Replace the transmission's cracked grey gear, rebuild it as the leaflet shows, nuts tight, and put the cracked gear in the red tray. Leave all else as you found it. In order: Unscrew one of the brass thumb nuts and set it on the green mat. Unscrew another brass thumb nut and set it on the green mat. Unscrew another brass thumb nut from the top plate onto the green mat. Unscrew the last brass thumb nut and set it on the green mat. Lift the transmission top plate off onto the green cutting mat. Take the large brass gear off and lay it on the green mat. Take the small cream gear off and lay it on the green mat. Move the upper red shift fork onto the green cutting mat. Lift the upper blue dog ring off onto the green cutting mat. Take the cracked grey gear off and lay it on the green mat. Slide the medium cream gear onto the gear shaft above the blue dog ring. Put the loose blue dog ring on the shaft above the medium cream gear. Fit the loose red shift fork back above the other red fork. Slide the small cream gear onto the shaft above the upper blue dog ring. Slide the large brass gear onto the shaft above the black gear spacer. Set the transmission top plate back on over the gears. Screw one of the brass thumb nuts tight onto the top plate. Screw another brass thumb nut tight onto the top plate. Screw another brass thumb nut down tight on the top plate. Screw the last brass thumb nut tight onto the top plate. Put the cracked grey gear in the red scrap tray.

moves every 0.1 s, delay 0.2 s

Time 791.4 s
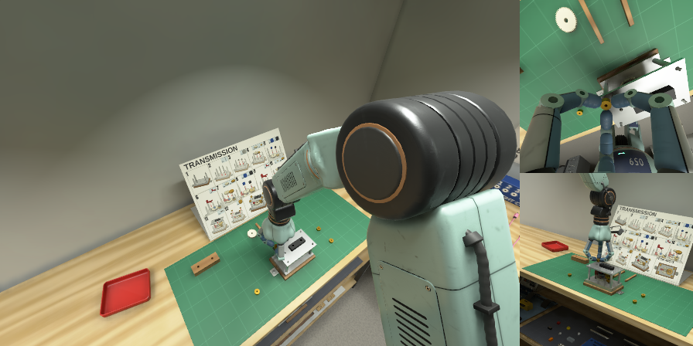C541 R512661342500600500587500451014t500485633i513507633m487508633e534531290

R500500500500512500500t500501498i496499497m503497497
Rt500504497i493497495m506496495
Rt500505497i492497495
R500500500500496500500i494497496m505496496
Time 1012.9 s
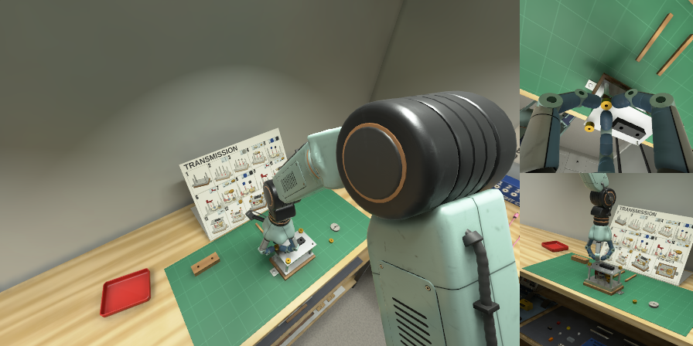C541 R512661342499600500574500567018t500483632i515508632m485509632e534531290

R500500500500440500500
R500500500500441500500
R500500500500441500500
R500500500500441500500
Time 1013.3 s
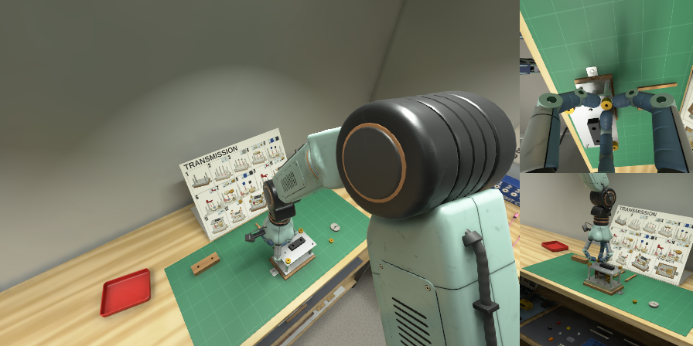C541 R512661342499600500495500600019t500482633i515509633m485509632e534531290

R500500500500441500500
R500500500500440500500
R500500500501440499500
R500500500501441499500
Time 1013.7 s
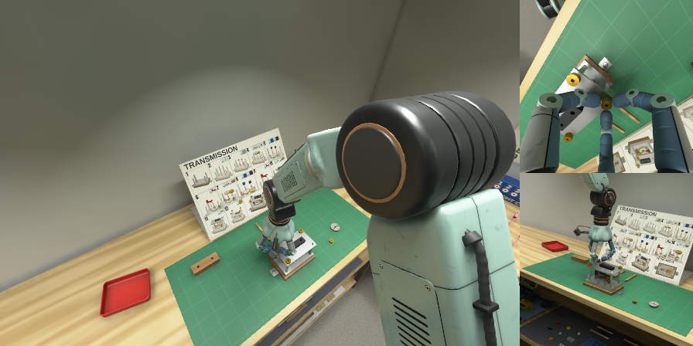C541 R512661342499600500419500558019t500482633i515509633m485509632e534531290

R500500500500440500500
R500500500500440500500
R500500500500441500500
R499500500500442499500
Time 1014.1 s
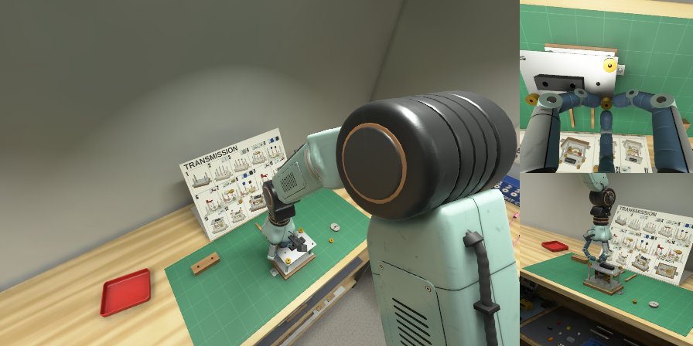C541 R512661342500600501401500484019t500482633i515509633m485509632e534531290

R500500500500441499500
R500500500500440500500t500505500i495497500m504498500
R500500500500441500500
R500500500500445500500t500505500
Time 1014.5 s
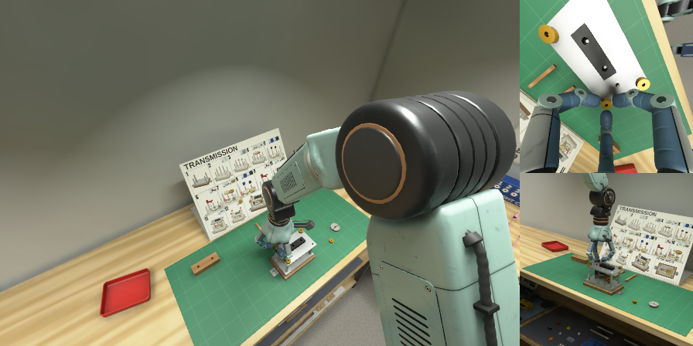C541 R512661342500600501461501408019t500482633i515509633m485509632e534531290

R500500500500466500500t500505500i499499499m504498500
Rt500501499i497498498m502499499
Rt500502497i495496496m504498497
R500501500500500500500
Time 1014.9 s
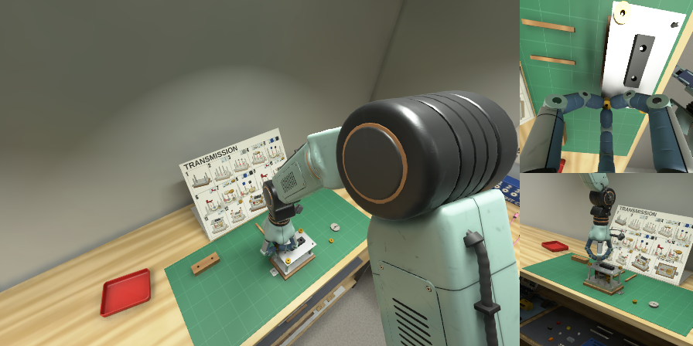C541 R512661342500600501524501403011t500488634i512508633m488507633e534531290

hold
R500500500500504500500
R500500500500523500500
R500500500500544500500
R500501500500554500500t500502499
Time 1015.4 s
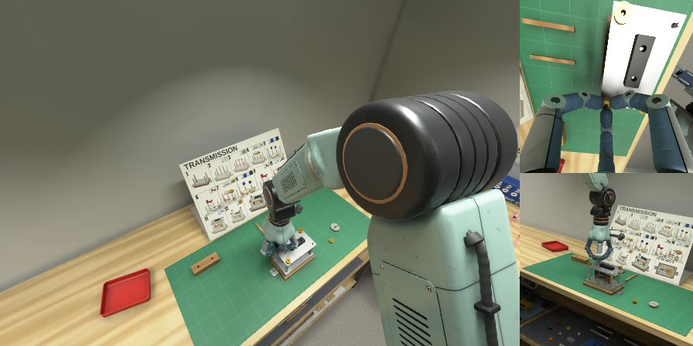C541 R512661342500600501523501403010t500487632i511507633m489507632e534531290

R500501500500556500500
R500500500500555500500
R500500500500555500500
R500501500500556500500m503497497
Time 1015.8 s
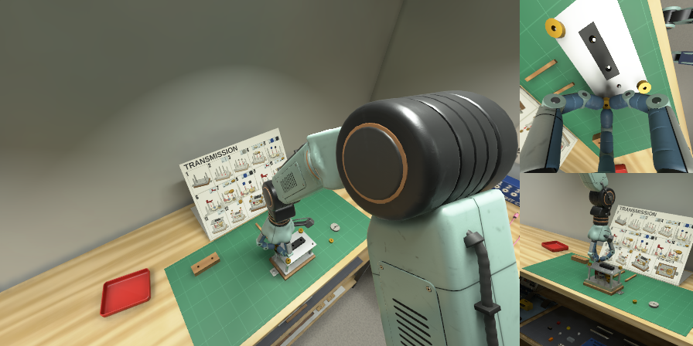C541 R512661342500600501451501413010t500487632i511507632m489507632e534531290

R500501500500555501500
R500500500500556501500
R500500500500555500500
R500501500500556500500
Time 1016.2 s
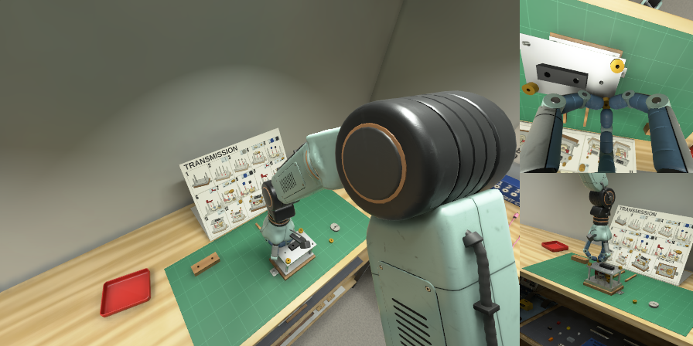C541 R512661342500600501402500479010t500487632i511506632m489507632e534531290

R500500500500555501500
R500500500500554501500t500503498i494497496m505496496
R500500500500556500500
R500500500499556500500t500504498i493496495m506496495
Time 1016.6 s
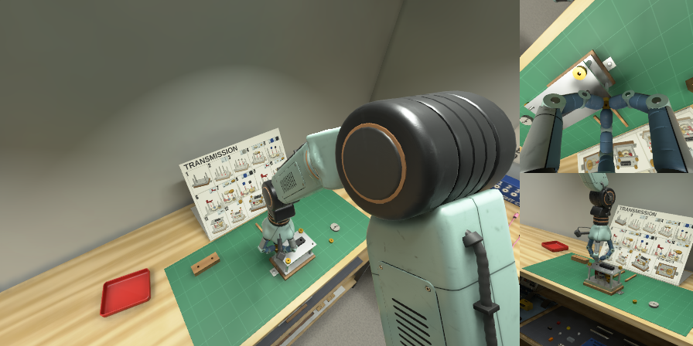C541 R512661342500600501418499557010t500487632i511506632m489507632e534531290

R500500500500556501500
R500500500500557500500
R500500500500555500500
R500500500500556500500
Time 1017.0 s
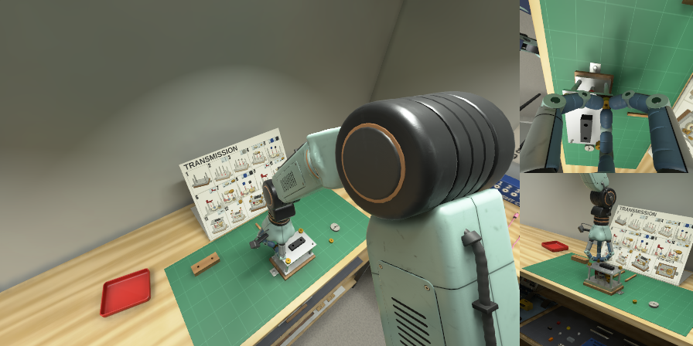C541 R512661342499600500489500599010t500487632i511506632m489507632e534531290

R500500500500555500500
R500500500500555500500
R500500500500556500500
R500500500501556500500t500505498i492495495m507495495
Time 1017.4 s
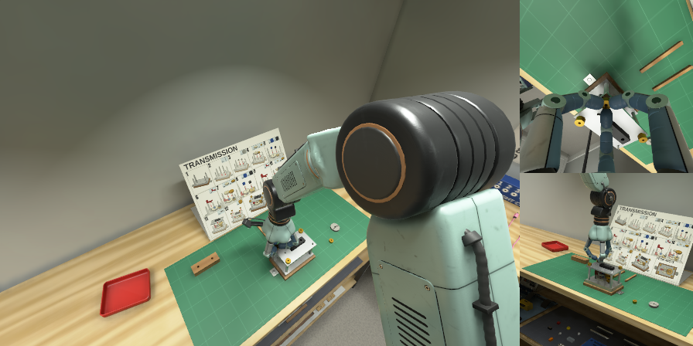C541 R512661342499600500565500576010t500487632i511506632m489507632e534531290

R500500500501555500500
R499500500500556500500
R500501500500556500500
R500501501500556500500
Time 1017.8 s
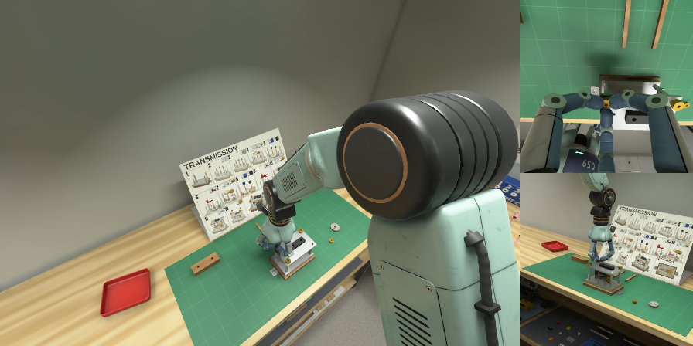C541 R512661342499600501600501501010t500487632i511506633m489507632e534531290

R500501501500552500500
R500501500500532500500i490498493m505492495
R500501500
hold
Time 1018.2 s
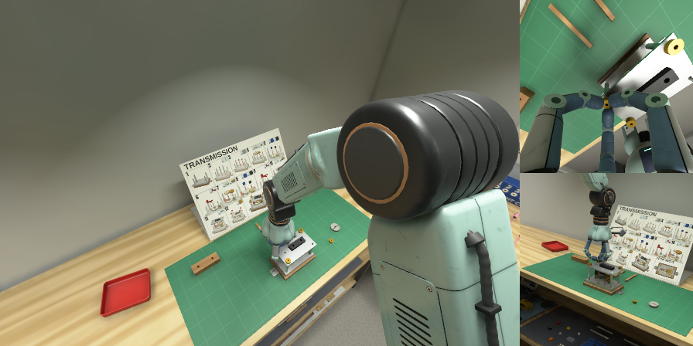C541 R512660342499600501570501428010t500487632i513504633m490509632e534531290

R500500500i489500494m504490495
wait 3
Ri489500493m504490494
Rt500504498i492499496m503492496
Rt500501499i497500499m501497499
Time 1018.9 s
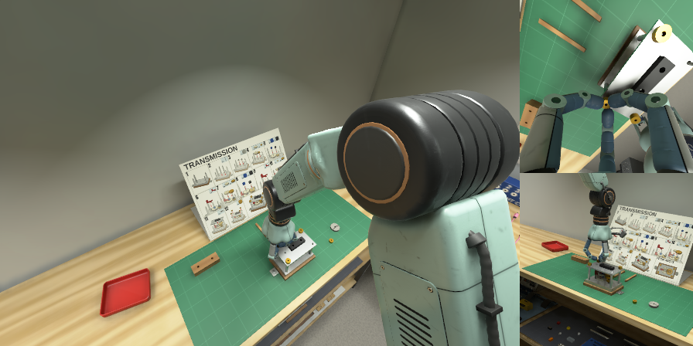C541 R512660342500600501562501422010t500487633i512504633m490508632e534531290

Rt500499500i501500500m499501500
Rt500497500i503502500m497502500
Rt500496500i504502500m496502500
Rm497502500
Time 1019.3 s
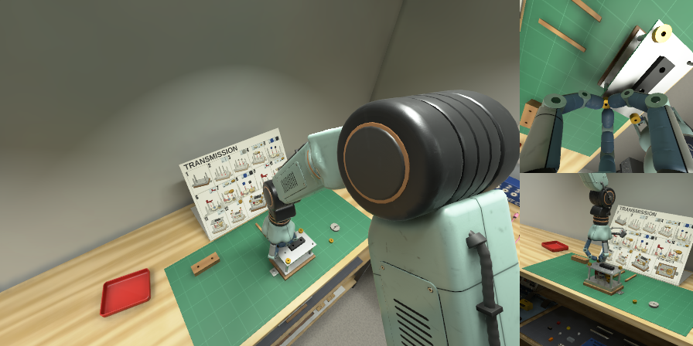C541 R512660342500600501562501422010t500487632i512504633m490508632e534531290

Rt500498500i502502500m498500500
Ri500502500
Rm499499500
hold
Ri500501500
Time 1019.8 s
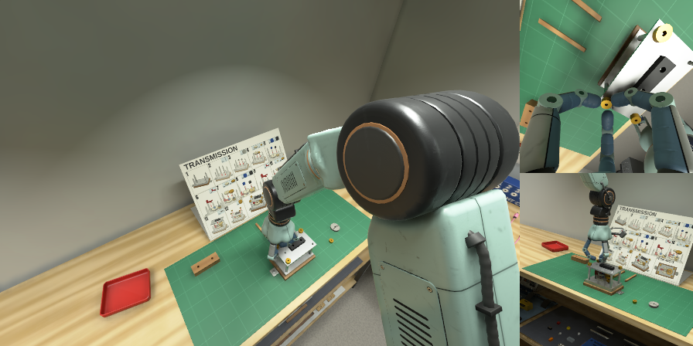C541 R512660342500600501562501422019t500483632i516508633m486510632e534531290

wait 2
R501494501
R503489501500497500500
R510490503500483500500
R518494506500468500500
R526497510500459500500
